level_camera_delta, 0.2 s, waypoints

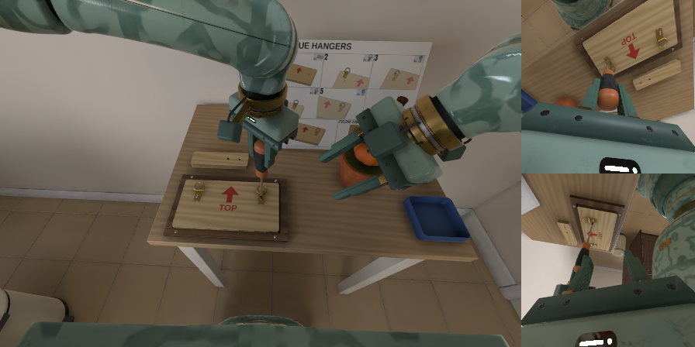R 120 282 205, -59 80 6, 24 25 -94, 56. L 3 322 281, 0 100 2, -72 -1 70, 29. Base. Head 1 54. Camera 517, 0 80 59, 100 0 0

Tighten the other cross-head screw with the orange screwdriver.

R500500500 L499499500500443499472 B500500500
